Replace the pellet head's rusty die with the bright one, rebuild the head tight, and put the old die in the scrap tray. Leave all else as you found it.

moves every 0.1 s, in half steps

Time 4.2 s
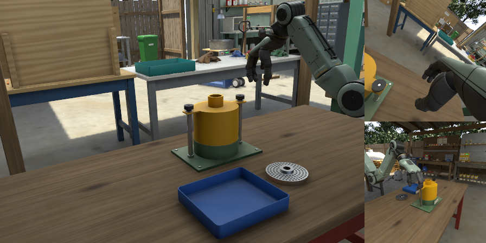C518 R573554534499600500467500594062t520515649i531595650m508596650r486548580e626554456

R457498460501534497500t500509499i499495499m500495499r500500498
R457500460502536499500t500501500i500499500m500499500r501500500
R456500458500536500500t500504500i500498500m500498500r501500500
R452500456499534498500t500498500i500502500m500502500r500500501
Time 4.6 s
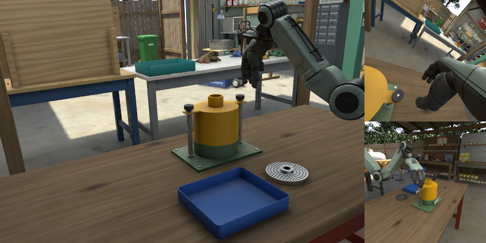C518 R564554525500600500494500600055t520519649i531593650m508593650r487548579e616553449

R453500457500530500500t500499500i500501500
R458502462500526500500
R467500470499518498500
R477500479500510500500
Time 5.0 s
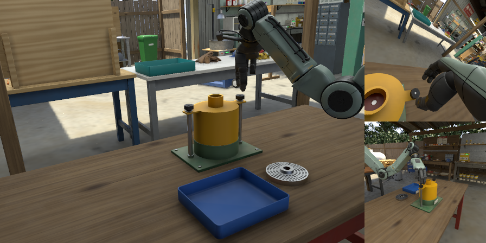C518 R554554517500600500514500599057t520518649i531594650m508595649r487548580e608550445

R489502488498506501500
hold
R500500500500500500500
R500500500
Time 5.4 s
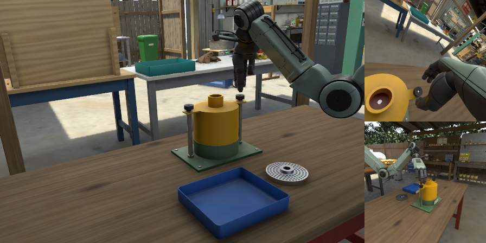C518 R553554515500600500517500599057t520518649i531594650m508595649r487548580e607549444

hold
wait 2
R500504500t500502500i500498500m500499500
R500510500t500505500i500495500m500496500
R500520500
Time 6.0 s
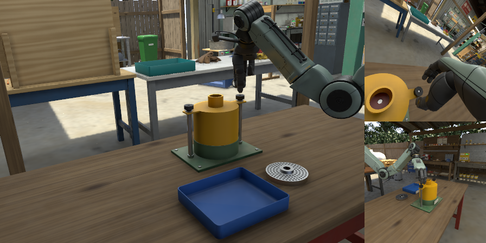C518 R553554515500600500517500599056t520519649i531593650m508594649r487548580e607550444

R500530500t500504500i500495500m500496500
R500534500t500504500i500495500m500496500
R500530500i500495500m500496500
R499522498t500504500i500495500m500496500
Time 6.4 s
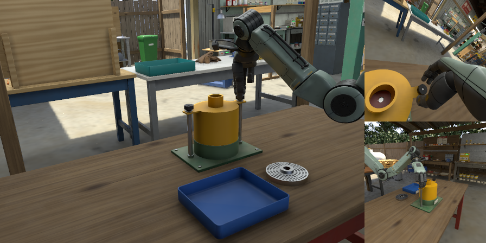C518 R553562515500600500517500599043t520525649i531586650m508588649r487548580e609553442

R499514498t500504500i500495500m500496500
Ri500495500m500496500
Rt500504500i500495500m500496500
Rt499504500i500495500m500496500
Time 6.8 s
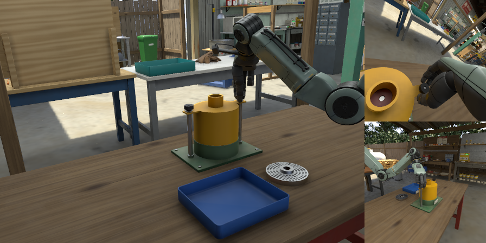C518 R553564515500600500517500599035t520528649i531580650m508584649r487548580e610553441

Rt499504500i500495500m500496500
Rt500504500i500495500m501496500
R500500500t500504500i500500499m501496500
Rt500499500i500501500m500496501
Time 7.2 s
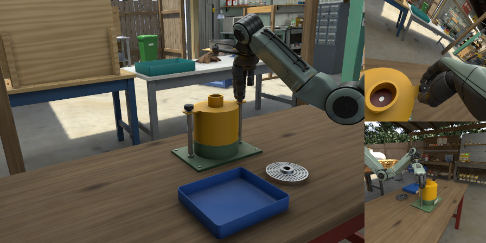C518 R553563515500600500517500599027t519532649i531576650m508579649r487548580e610553441

R500500500500494500500t500499500m500499501
R500500500500486500500t501515496i499491498m499495498r500500498
R500500500500470500500t503527492i498485496m499489495r500500496
R500500500500452500500t502520494i499489497m500492496
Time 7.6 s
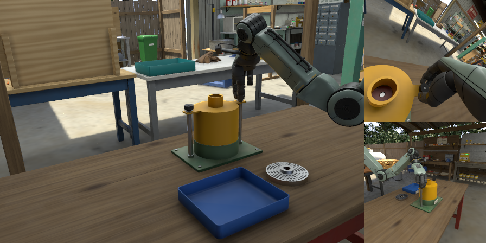C518 R553563515500600500509500600024t520533648i531576650m508577650r487548579e612555441

R500500500500434500500t502522494i498489497m500491496r500500496
R501500502498420501500t502525492i498487496m500490496r500500497
R501500502498416501500t503529490i497485495m499488495r500500497
R501500502499416503500t503533488i497483494m499486494r500501497
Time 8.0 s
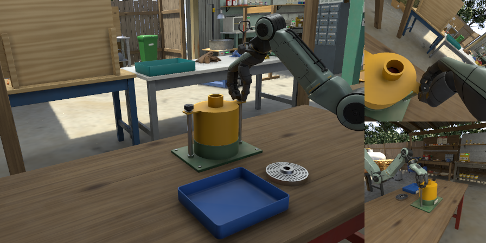C518 R553563515501600500456501590023t520534648i531575650m508576649r487548574e620559444

R501500502499416503500t504536485i497482493m500485493r500501497
R501500502498416501500t504538485i497481493m500484493r500501497
R499500503498416501500r500501497
R499500503498422501500r500501497
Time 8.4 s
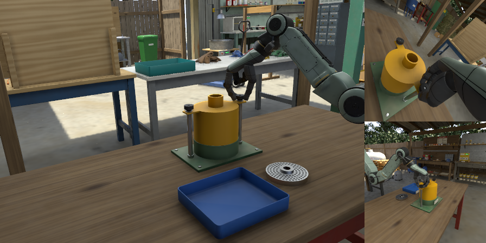C518 R553563515501600500407500537022t520535648i531574650m508576649r487550570e625556453

R499500503498452501500
Rt504538484r500502498
hold
hold
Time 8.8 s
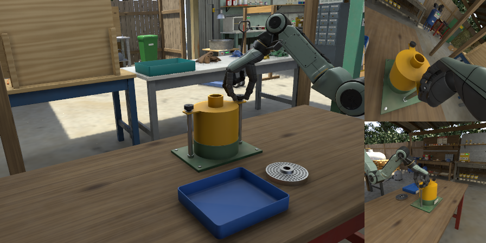C518 R553563515500600500401500516022t520535648i531574650m508576649r486551567e625553457

R499500503500500500500t502520494i498490497m500492497
R499502503t500499500i500499500m500499500r500499501
Ri500501500m500501500
R498500501
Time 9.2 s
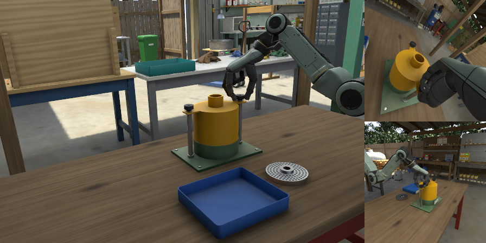C518 R553563515500600500401500516026t520532649i531576650m508577649r487551568e625553457

Rt500501500i500501500m500501500
R500502496t500500499i500501500m500501500
R494502464t500497500i500504500m500504500
R485500440500502500500m500504500
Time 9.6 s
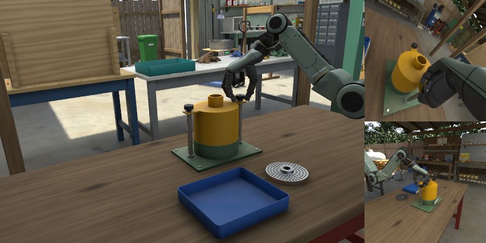C518 R552564510500600500401500517030t520531648i531579650m508580650r486551568e625555455

R472500479500508500500m500503499
R466498542500514500500t500499500i500502500m500501500r500498504
R495500581500518500500t500501500m500499500r500499506
R535502586500518500500t498503500m500499501r500499506
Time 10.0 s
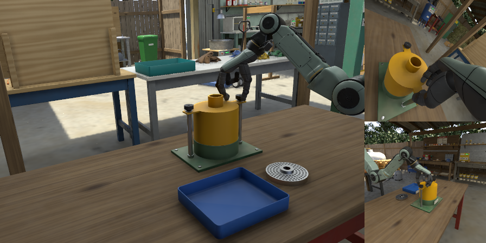C518 R548563515500600499403501525040t533523649i531581650m508582649r487549571e622552456

R561500555501518502500t487508499r500499506
R560502505501518502500t489514498
R530502447502518499500t497504499r500499503
R492498413502516499500t499501500r500500502
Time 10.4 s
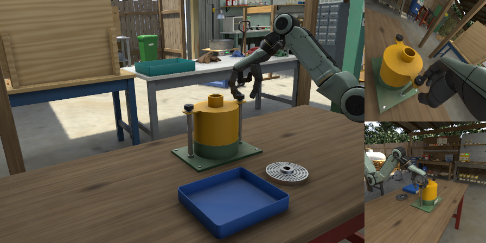C518 R559563519499600500408499540034t519532648i530589651m508581650r487548577e628557454

R454502418499514498500t501499501i500492499
R438502450496514497500i499486498
R448502506499516498500t501499500i499496499m501490497
R475500562500518500500i500500499m501498499r500500501
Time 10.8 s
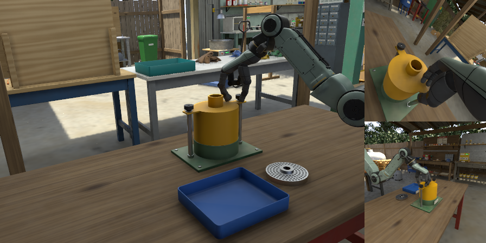C518 R547563511500600500415500553030t520531649i530579650m508580649r487549578e622558448

R522502580498518501500i500502500
R560498570500518500500
R575500531503516501500t491507500
R560502489501516502500t489514498
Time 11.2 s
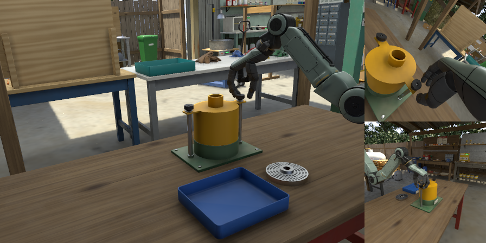C518 R556563521500600500422500562035t522528649i531581650m509581649r487549579e626557452

R513502445500518500500t496504499
R464498419502518499500t497501499
R429500435499514498500t500499500
R422502471498514497500i500487498
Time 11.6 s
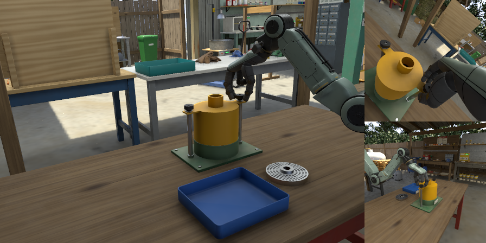C518 R550563510500600500433500574034t519532648i531583650m508585650r487549579e623560444

R453504522499516498500m500491499
R498500565500516500500i500499500m500498499
R551500570500516500500m499500500
R581498546501518502500t498501500i500501501m500501500
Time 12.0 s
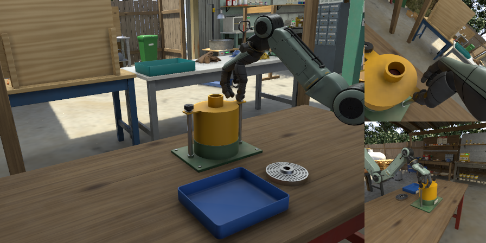C518 R549563518500600499441501581036t532526649i530581650m508581649r487549579e619556447

R581500505503518501500t491505500
R552502471500518500500t489512499
R494502444499518498500t496504499
R439500436501514497500t497501500
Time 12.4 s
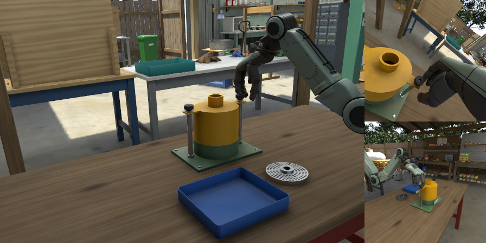C518 R560563515500600500455500589033t520531649i530586651m508581650r487549579e624561443

R412500458499506498500t500499500
R420502492i501488498
R462504531m501491498
R514500561i500500499m500498500
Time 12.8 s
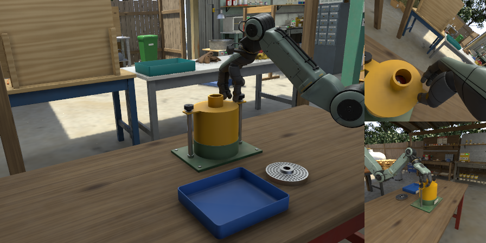C518 R545563515501600500457501590031t520531649i531580650m508581650r487549579e615556443

R565500558i500501500
R587498532
R578500496t491506500
R547502465t489513498
